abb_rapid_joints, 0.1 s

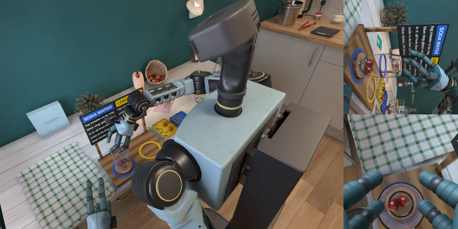R joints 69 13 -80 98 -119 62 -76, 449 148 177, 22 56 -80, 93 -36 0, 37, tips 19 -27 131, 19 27 131, -19 28 131, -19 -27 131. L joints -42 -10 46 128 109 -72 90, 312 309 166, 86 -51 -7, 3 -8 100, 112, tips 19 66 131, 19 -66 131, -19 -66 131, -19 66 131. Torso joints 709. Base. Camera -126 384 823, 53 -54 -65, -73 -68 -4
T_ROB_R: MoveAbsJ [68.8,13.2,-79.6,97.7,-118.7,61.6,-75.8], vmax, fine, tool0;
T_ROB_R: g_MoveTo 37.1;
T_ROB_R: Set_thumb [18.6,-26.6,130.9];
T_ROB_R: Set_index [18.6,26.7,130.7];
T_ROB_R: Set_middle [-18.6,27.6,131.1];
T_ROB_R: Set_ring [-18.6,-27.5,130.8];
T_ROB_L: MoveAbsJ [-42.1,-9.8,46.4,128.5,109.0,-72.3,89.6], vmax, fine, tool0;
T_ROB_L: g_MoveTo 111.7;
T_ROB_L: Set_thumb [18.6,66.1,131.1];
T_ROB_L: Set_index [18.6,-66.1,131.0];
T_ROB_L: Set_middle [-18.6,-66.1,131.0];
T_ROB_L: Set_ring [-18.6,66.1,131.0];
Set_torso [708.6];
Set_base [0.0,0.0,0.0];

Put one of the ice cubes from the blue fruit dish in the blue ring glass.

T_ROB_R: MoveAbsJ [69.2,13.7,-79.1,98.5,-118.2,62.2,-75.6], vmax, fine, tool0;
T_ROB_R: g_MoveTo 38.0;
T_ROB_R: Set_thumb [18.6,-26.7,130.9];
T_ROB_R: Set_index [18.6,27.5,130.7];
T_ROB_R: Set_middle [-18.6,26.6,131.1];
T_ROB_R: Set_ring [-18.6,-27.1,130.7];
Set_base [-0.2,-0.2,0.0];
